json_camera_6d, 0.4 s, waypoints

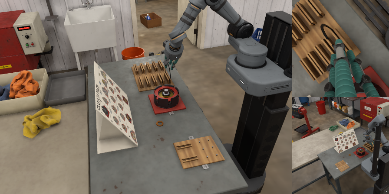R 146 -194 1470, -5 39 92, 98 -17 12, 28. Base. Camera 1753, -6 -80 -60
{"arm": {"position": [0.146, -0.194, 1.470], "rotation": [-0.209, -0.903, 0.376, 0.977, -0.175, 0.124], "gripper": 0.028}, "base": [0.000, 0.000, 0.000]}

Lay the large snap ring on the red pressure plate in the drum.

{"arm": {"position": [0.145, -0.191, 1.477], "rotation": [-0.210, -0.903, 0.376, 0.977, -0.174, 0.128], "gripper": 0.028}, "base": [0.000, 0.000, 0.000]}
